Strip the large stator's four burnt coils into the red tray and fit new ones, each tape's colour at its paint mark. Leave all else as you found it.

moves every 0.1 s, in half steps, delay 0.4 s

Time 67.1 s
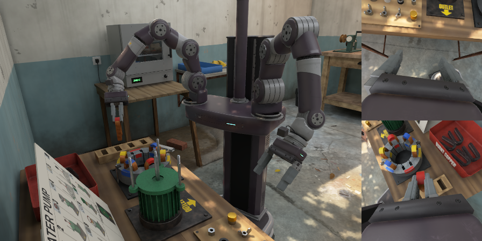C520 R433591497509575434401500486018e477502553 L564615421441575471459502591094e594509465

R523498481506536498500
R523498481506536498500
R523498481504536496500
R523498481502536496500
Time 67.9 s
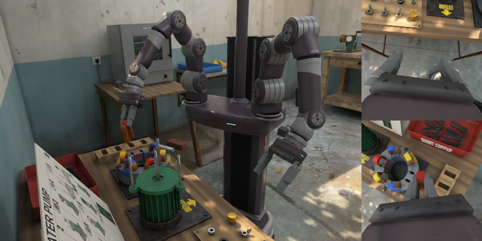C520 R442592489479583448407500537018e493495550 L564615421441575471459502591094e594509465

R519498485494530506500
R517494485489530511500
R517494485485528515500
R515494485483526519500
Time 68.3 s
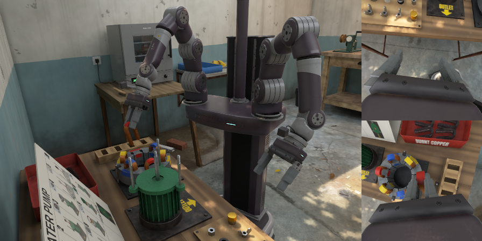C520 R447592484466583456421500562018e496492545 L564615421441575471459502591094e594509465

R511498487485522521500
R509506491487518517500
R506518496491510509500
R502522500496504504500
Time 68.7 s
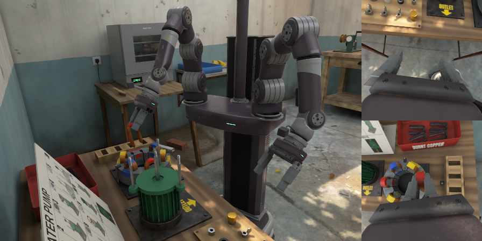C520 R450592481450577460437500578018e500493542 L564615421441575471459502591094e594509465

R500512502
hold
hold
hold
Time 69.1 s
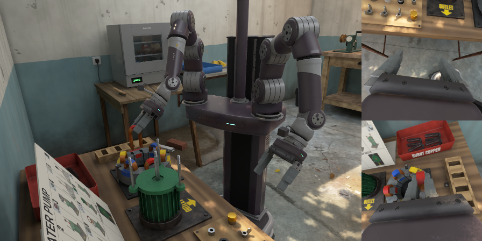C520 R452594478436566461448500585018e502497536 L564616421441575471459502591094e594509465

hold
R498498506
R496500508
R498508506500502502500
R500514502
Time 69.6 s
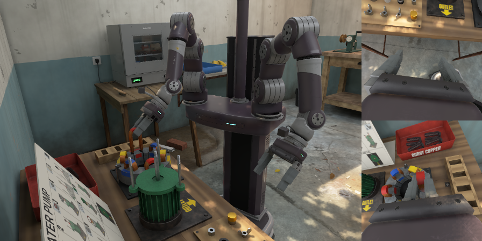C520 R452595478436566461448501586018e502498534 L564615421441575471459502591094e594509465

R500520502
R502528502
R502538504
R500544504
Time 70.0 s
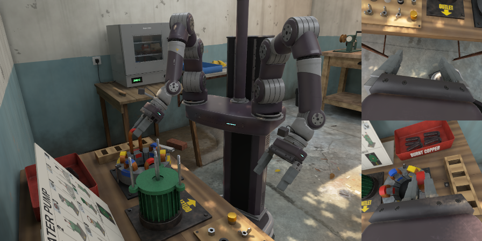C520 R452597478435565461449500586018e502499534 L564615421441575471459502591094e594509465

R500544504
R500536504
R502526504
R500516504
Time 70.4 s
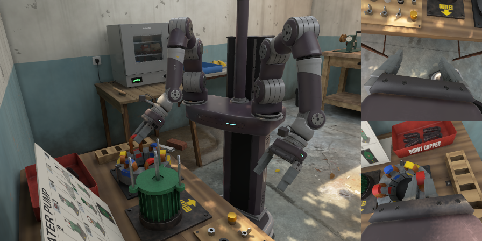C520 R452605478435565461449500586018e500503529 L564615421441575471459502591094e594509465

R500508504
hold
hold
R500504504500500498531
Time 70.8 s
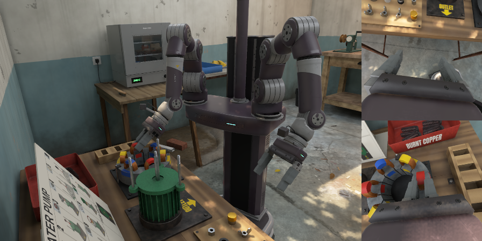C520 R452612478435565461449500586018e498509524 L564616421441575471459502591094e594509465

hold
R500500502500500500500
hold
R500496502
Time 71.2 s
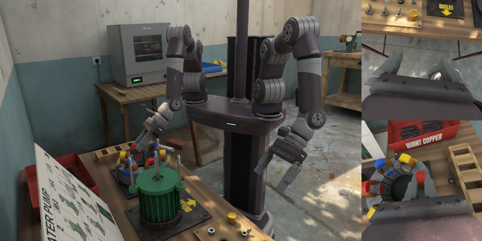C520 R452612478435565461449500586018e498510523 L564615421441575471459502591094e594509465

R500480502
R500458502
R504434504
R511418509
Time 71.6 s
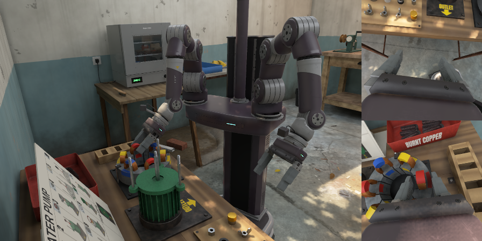C520 R452613478435565461449500586049e498510523 L564615421441575471459502591094e594509465

R527418518
R540424527
R550430531
R552438533
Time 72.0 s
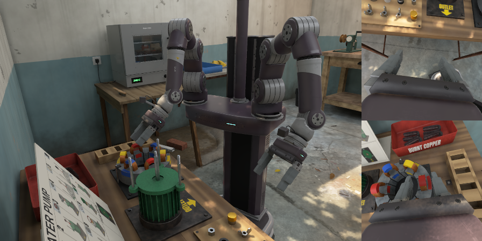C520 R452602479435565461449500586049e500504529 L564616421441575472459502591094e594509465

R542452527
R529466520
R513484511
hold
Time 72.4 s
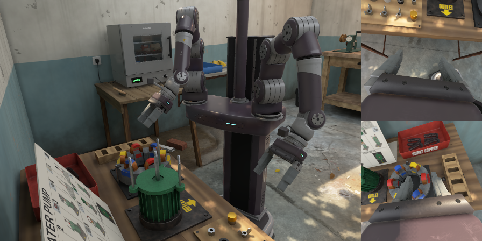C520 R460588483435565461449500586049e508493544 L564615421441575472459502591094e594509465

hold
hold
R500498502
hold
